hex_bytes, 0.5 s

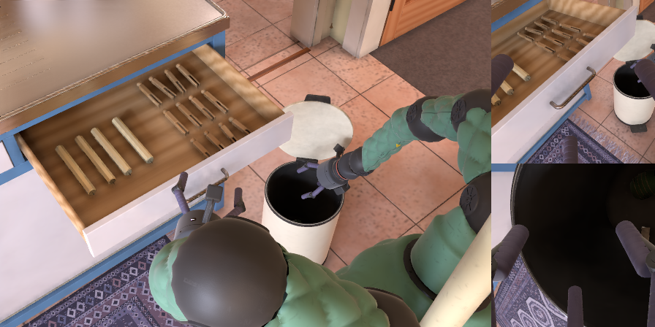R 238 1374 1013, -50 82 28, 85 41 33, 80. L -41 829 583, 5 29 96, 97 -24 2, 102. Camera 1755, 3 78 62, 100 -3 0

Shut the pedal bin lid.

9478185877CD8347F0380800800800800800800000
